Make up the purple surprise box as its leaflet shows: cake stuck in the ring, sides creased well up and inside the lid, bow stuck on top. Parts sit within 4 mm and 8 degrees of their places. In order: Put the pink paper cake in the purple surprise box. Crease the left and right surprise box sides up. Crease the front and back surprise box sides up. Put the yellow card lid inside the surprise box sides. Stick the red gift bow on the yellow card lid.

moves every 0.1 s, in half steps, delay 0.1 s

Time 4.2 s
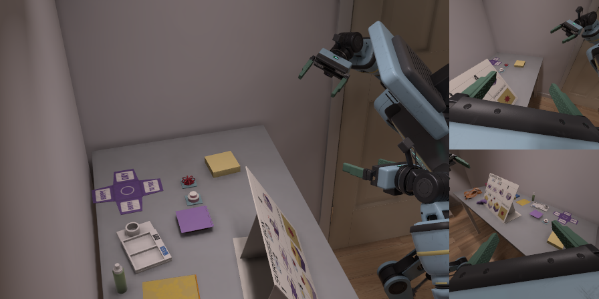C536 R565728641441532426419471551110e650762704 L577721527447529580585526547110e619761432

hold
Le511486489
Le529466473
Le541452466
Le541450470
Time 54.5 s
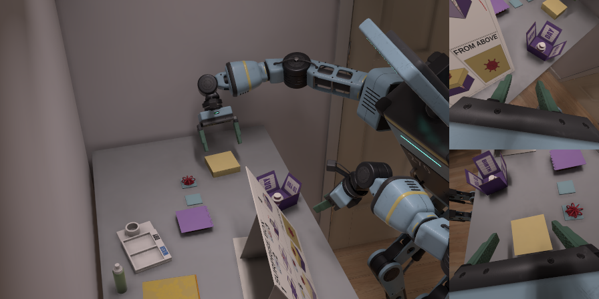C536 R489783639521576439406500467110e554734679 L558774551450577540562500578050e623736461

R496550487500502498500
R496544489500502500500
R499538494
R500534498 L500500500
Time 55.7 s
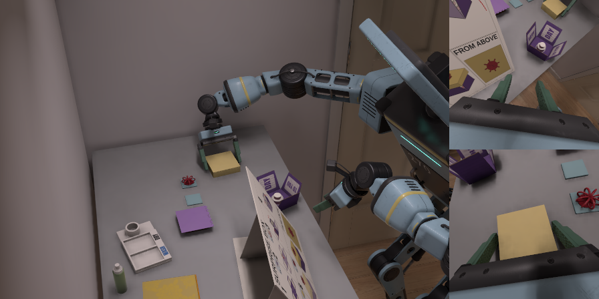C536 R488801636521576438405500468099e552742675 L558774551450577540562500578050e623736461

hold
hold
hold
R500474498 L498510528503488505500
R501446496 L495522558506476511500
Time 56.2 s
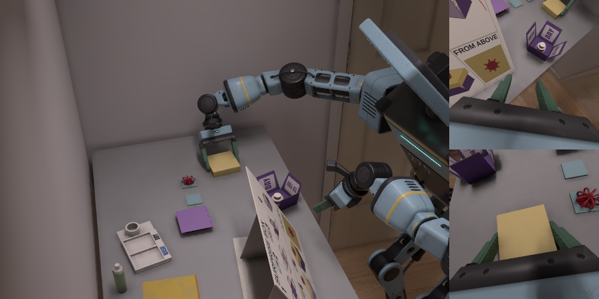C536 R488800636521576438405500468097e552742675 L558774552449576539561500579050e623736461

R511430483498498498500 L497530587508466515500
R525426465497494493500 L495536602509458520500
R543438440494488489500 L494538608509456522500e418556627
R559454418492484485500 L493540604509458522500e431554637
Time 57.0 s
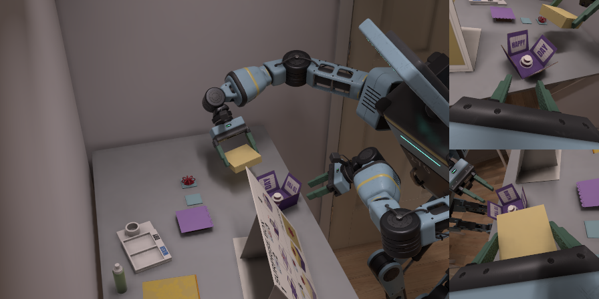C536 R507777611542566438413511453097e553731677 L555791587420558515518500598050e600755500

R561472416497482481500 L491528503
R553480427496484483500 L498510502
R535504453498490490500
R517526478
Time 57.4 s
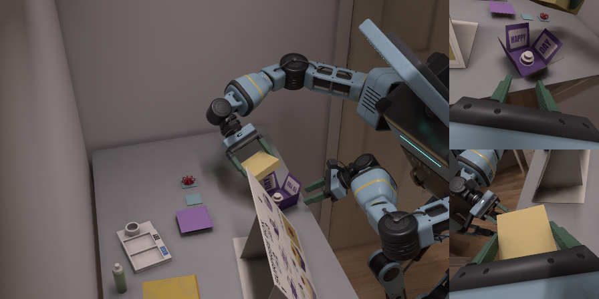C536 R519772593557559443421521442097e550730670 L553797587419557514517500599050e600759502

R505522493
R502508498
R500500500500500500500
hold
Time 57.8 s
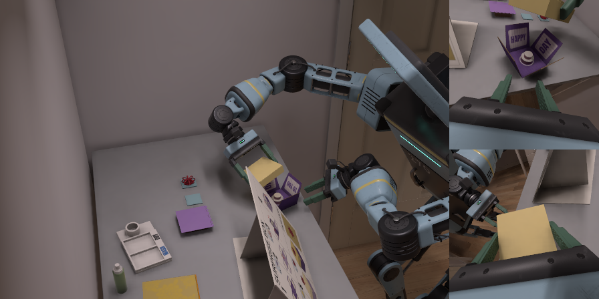C536 R521776592558558443422521442097e549732669 L553797587419557514517500599050e600759502

hold
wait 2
R498510502500508500500 L496498497500506500500
R496518501500514500500 L493496495500514500500
R496524501500510500500 L490498497
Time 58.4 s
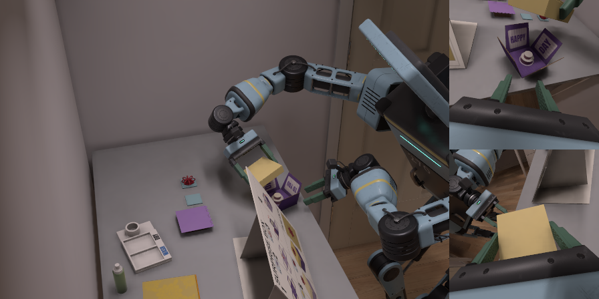C536 R520776592557558442420521443097e550732670 L553796587420557516519500598050e600759501

R500524500500504500500 L490500500500504500500
R504518499 L489502504
R510510498 L487500504e497492504
R519506497 L487500504
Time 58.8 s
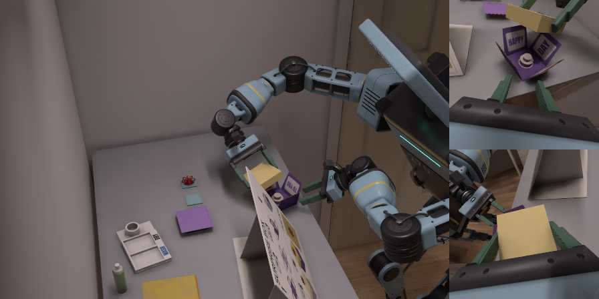C536 R521781591554558439418521447097e550734672 L550796587420557520524500597050e600758499

R525504496 L485500504
R529502494 L485500504
R529498492 L488500502
R517498494
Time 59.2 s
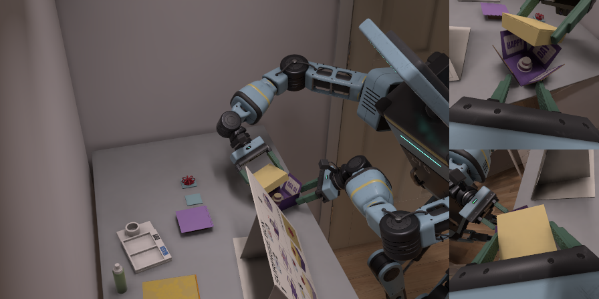C536 R526782591554558439418522447097e552733674 L547796588420557520524500597050e600757500

hold
R500500500 L500500500
hold
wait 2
R511500496500496500500 L492500501
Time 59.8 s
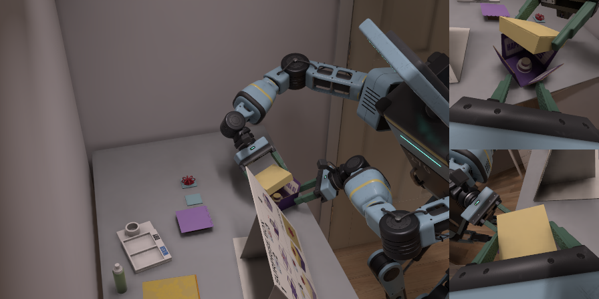C536 R528782590554558439418521447097e552733675 L546796588420557520524500597050e600757500

R521500493498494500500 L486502500
R523500493 L486502502
R519500495 L486500502
R517502494 L487500504
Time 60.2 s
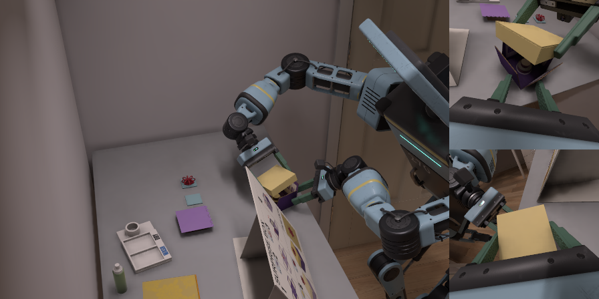C536 R532782589556557440419521445097e553733676 L544797588420557520524500597050e600757501

R515502496 L488500502
R510504500501498506500 L491500503
R504508499504500515500
R502512498505500521500 L500502500
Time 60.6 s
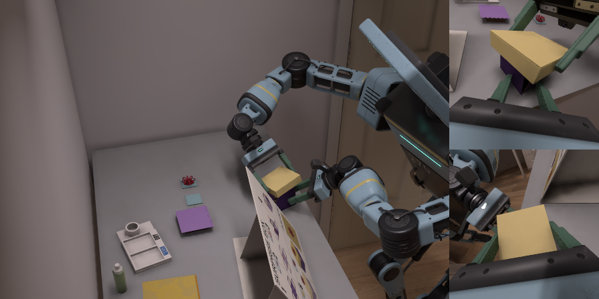C536 R534783588555559441419520445097e553732677 L542797589420557520524500597050e600757502

R502512500506500525500 L502506498
R500512500508500527500e508492513 L504508499
R498510500506500525500 L509506497
R496508501503500519500 L519504495
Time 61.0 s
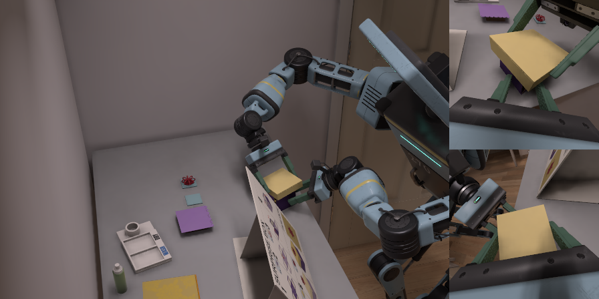C536 R535785588543571444417507445097e555730680 L542798589420557520524500597050e600758502

R491506503502500512500 L529502492e502496488
R491504503 L536496491
R494502501 L538492491
R496502501502500500500 L523494495
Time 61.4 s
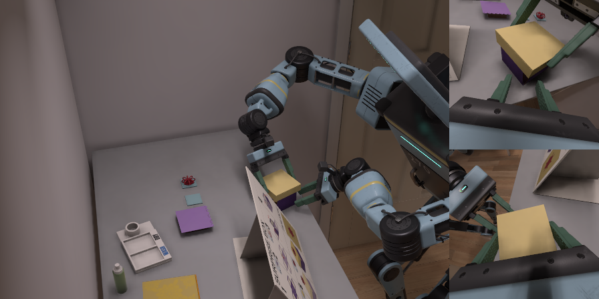C536 R533787588536576445416500446097e556729681 L549797587420557520524500597050e601758499

hold
L500500498
hold
L500500500
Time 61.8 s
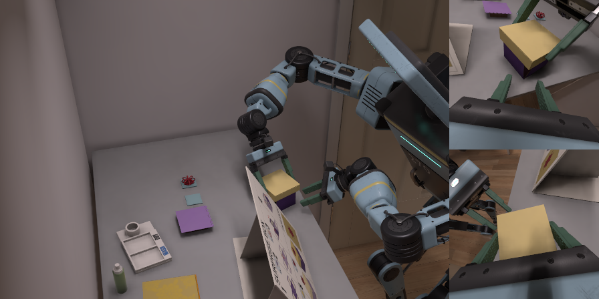C536 R533787588535576446416500446097e556729681 L551797586420557520524500597050e601758498

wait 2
R492504501
R486506502
R490508500
R496508499
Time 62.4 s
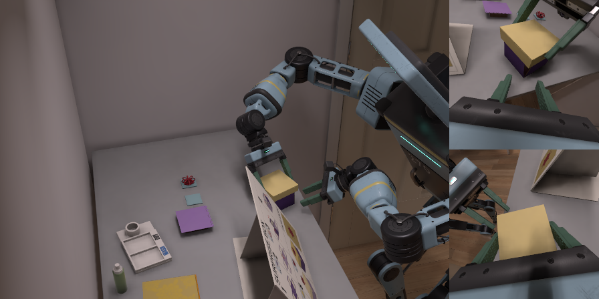C536 R531788589535576446416500446097e555729680 L551797586420557520524500597050e601758498

hold
R500502500
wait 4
R500502500
hold
hold
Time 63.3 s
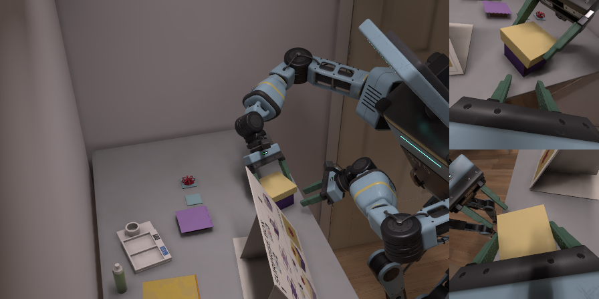C536 R531789588535576446416500446097e555730679 L551797586420557520524500597050e601758498

hold
hold
hold
R501502504
R503502509500498500500
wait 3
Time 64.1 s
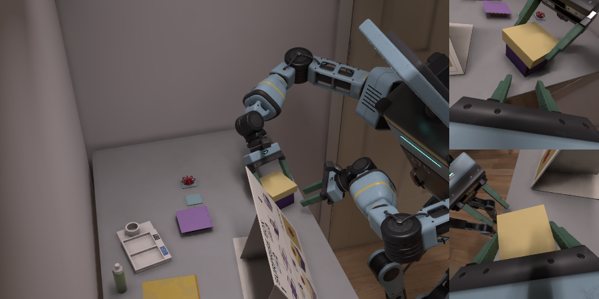C536 R531789590536576446417500445097e555730680 L551797586420557520524500597050e601758498

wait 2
R500500502500500500513 L507472497500502500500
L514444490498508498500
L524442473497526493500e515446438
R500496498 L535456455496544489500e537440398
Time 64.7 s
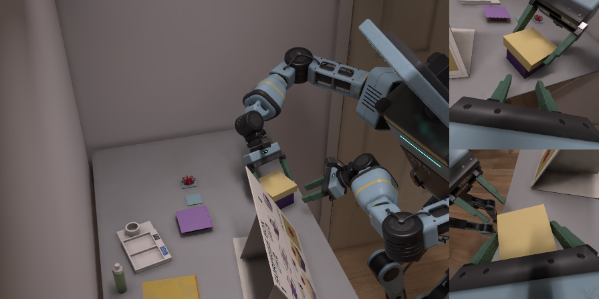C536 R531789590536576446417500445110e555730680 L552791585421558521526500596050e601754496

R500472498 L541470443494556487500e556440383
R494450501500504500460 L543484442492560485500e562434396
R470458510498518500460 L541490443492558487500e564430412
R447478518498534498460 L538490447492554489500e558432436
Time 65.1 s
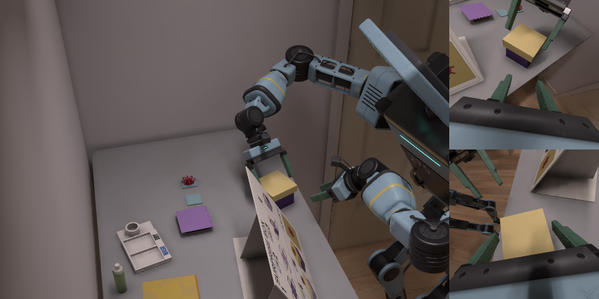C536 R530783590535576445416500446110e556728681 L561784574440566545561501580050e611741474

R432494522498542498473 L534490450493548491500e552436453
R428506524498544500500 L529492452493544493500e542456466
R423510527500546500500 L527492454491542495500
R415512530500552500500 L524494461493536495500
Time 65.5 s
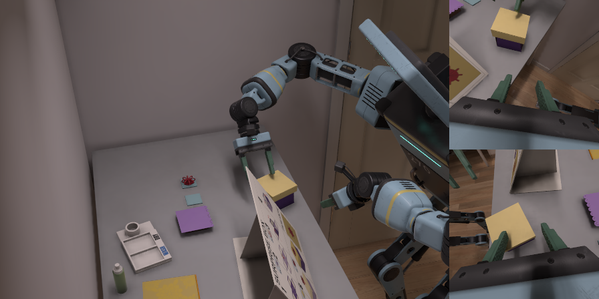C536 R517781594518575436404500473069e559728685 L568782563464573558585501552050e623728462

R404514534498560502500 L519494468495530495500
R399516539498562502500 L513498482496518497500
R399516541498562502500 L505500495
R399514539498562502500
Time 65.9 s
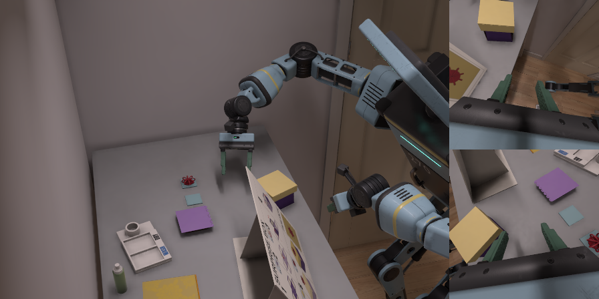C536 R496784602490574433401500515069e560728687 L572781556479576561594500533050e627729458

R399514541498562502500
R401514542500562502500
R407512539499558504500
R427510531499548504500
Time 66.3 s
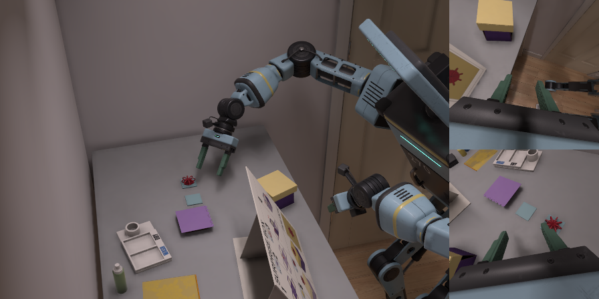C536 R474787611460572443419501558069e558725683 L572781556479576561594500533050e627730458

R448508525500534502500
R472502512500518502500
hold
R498500502502502500500
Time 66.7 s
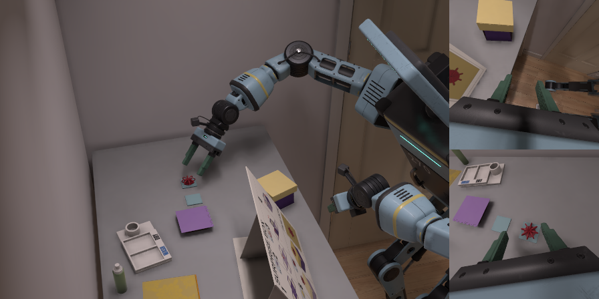C536 R462788616446571455437501577069e555722677 L572781556479576561594500533050e627729458

hold
hold
hold
hold
R496506497500486500500
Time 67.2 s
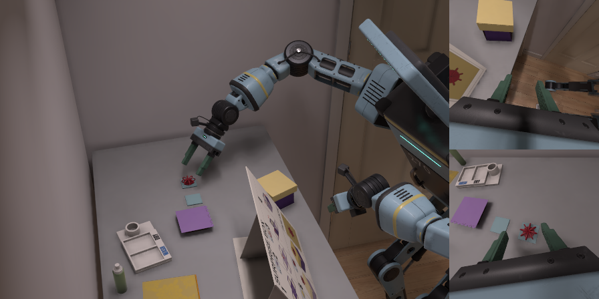C536 R462788617445571456438500578069e554721676 L572781556479576561594500533050e627729458

R491512495500472500500
R486518498500466500500
R486518498498464500500
R490524497498470500500
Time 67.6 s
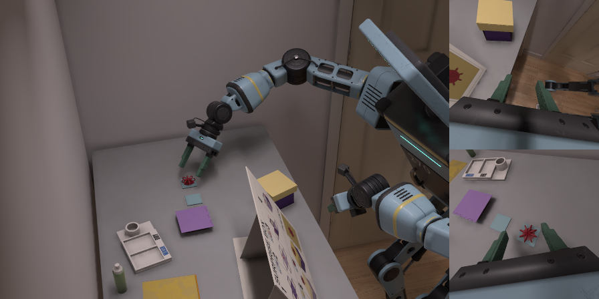C536 R460791616455571446423500564069e552734675 L572781556479576561594500533050e627729458

R495528495500482500500
R497530495500492502500
R497530495500498502497
R498520498500500500500
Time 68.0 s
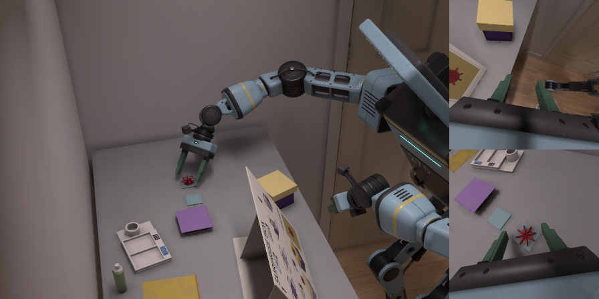C536 R459796615462571441416500554069e550739672 L572781556479576561594500533050e627729458

R500506498500500500497
R500500500
R500500502500500500497
hold
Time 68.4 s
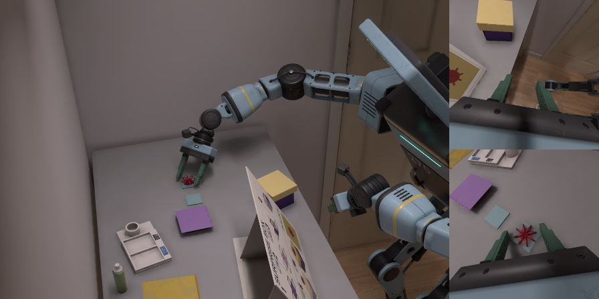C536 R458799614462571441416500554063e550740671 L572781556479576561594500533050e627729458

R500500500500500500497
hold
R500500500500500500497
hold
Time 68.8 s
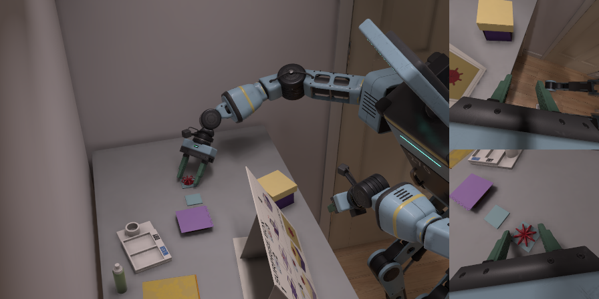C536 R458799615462571441416500554057e550740671 L572781556479576561594500533050e627730458

R500500500500500500497
hold
R500500500500500500497
hold
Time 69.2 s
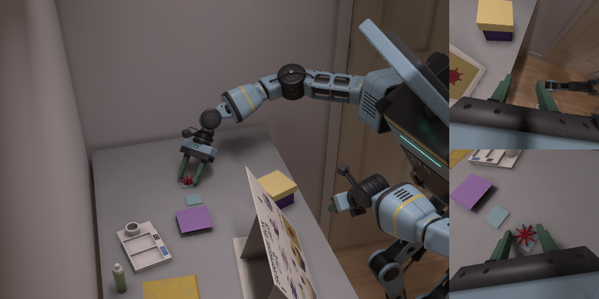C536 R458799615462571441416500554051e550740671 L572781556479576561594500533050e627730458

R500500500500500500497
hold
R500500500500500500497
hold
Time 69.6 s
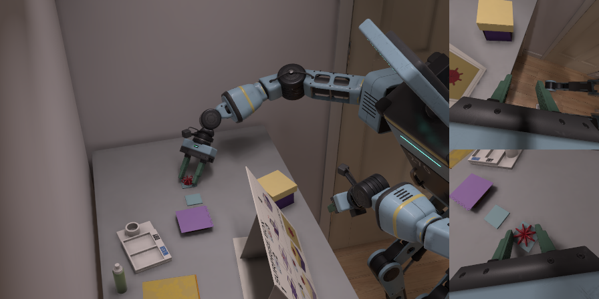C536 R458799615462571441416500554044e550740671 L572781556479576561594500533050e627730458

hold
hold
R500470498500500500497
R503442492
R517424478500498500500
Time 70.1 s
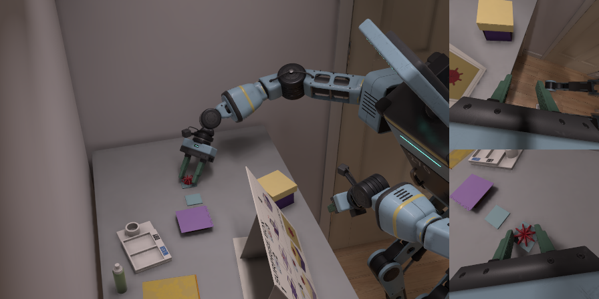C536 R458796614462571441416500554043e550739671 L572781556479576561594500533050e627730458

R532424462500496500500
R550428439500494500500
R562438422500492498500
R569440417500492498500
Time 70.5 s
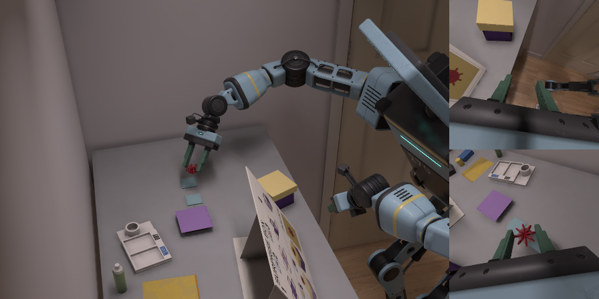C536 R465780606464571440414500551043e552728675 L572781556479576561594500533050e627730458

R575444420500492500500
R587450430500488500500
R601462444500484500500
R612480466500482500500
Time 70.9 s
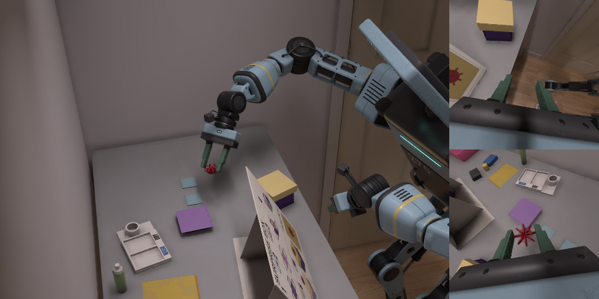C536 R482768589468571437411500545043e555717675 L572781556479576561594500533050e627730458

R621498490500480498500
R624514510498478498500
R618524522498478500500
R610526524500480500500
